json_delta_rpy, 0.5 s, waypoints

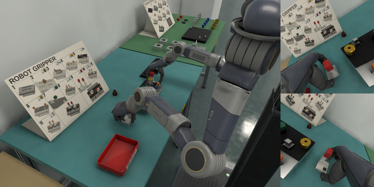R 484 -171 30, -1 15 -99, 100 5 0, 50, tips 14 14 124, 24 79 125, 6 79 125, -10 41 66, -21 39 60. L 480 171 30, 0 -14 -99, -100 -2 0, 50, tips 15 -14 124, 24 -79 126, 6 -79 125, -10 -40 66, -22 -39 59. Base. Camera 125 748 701, 35 -71 -62, -90 -44 1

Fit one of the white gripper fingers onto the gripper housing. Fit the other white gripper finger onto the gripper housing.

{"right": {"position": {"x": -0.2, "y": -0.1, "z": -15.2}, "rotation": {"roll": 0.0, "pitch": -0.2, "yaw": -0.1}, "grip": 0.51, "thumb": {"thumb_x": 1.0, "thumb_y": 2.0, "thumb_z": 1.0}, "index": {"index_x": -0.5, "index_y": -2.0, "index_z": 0.5}, "middle": {"middle_x": 0.0, "middle_y": -1.7, "middle_z": 0.2}, "ring": {"ring_x": 0.0, "ring_y": 0.0, "ring_z": 0.1}, "little": {"little_x": 0.3, "little_y": 0.0, "little_z": 0.0}}, "left": {"position": {"x": -0.6, "y": -0.1, "z": -14.5}, "rotation": {"roll": 0.0, "pitch": -0.1, "yaw": 0.0}, "grip": 0.51, "thumb": {"thumb_x": 0.0, "thumb_y": -2.0, "thumb_z": 0.0}, "index": {"index_x": 0.0, "index_y": 2.0, "index_z": -0.5}, "middle": {"middle_x": 0.0, "middle_y": 2.0, "middle_z": -0.2}, "ring": {"ring_x": 0.0, "ring_y": 0.0, "ring_z": -0.3}, "little": {"little_x": 0.3, "little_y": 0.0, "little_z": -0.2}}, "base": {"forward": -0.1, "left": 0.0, "turn_left": 0.0}}
